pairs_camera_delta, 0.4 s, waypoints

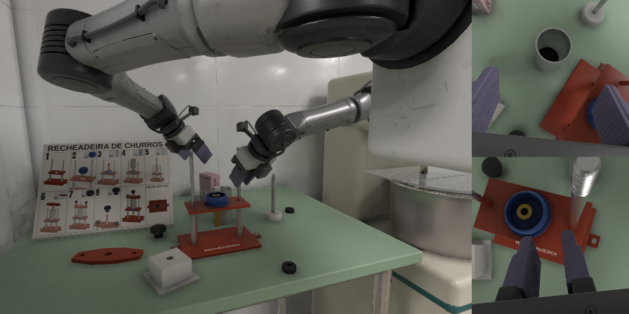R 12 56 723, -45 67 59, 73 -11 68, 25. L -124 -7 839, 49 67 55, 68 10 -72, 94. Base. Camera 1174, -1 -99 -15

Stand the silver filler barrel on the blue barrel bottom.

R: position x=+70 y=-7 z=+24 rotation rx=-2.4 ry=-1.5 rz=-2.3 grip=+40 | L: position x=+53 y=+58 z=+46 rotation rx=-12.9 ry=-15.7 rz=+8.0 | base forward=+0 left=+0 turn_left=+0.0
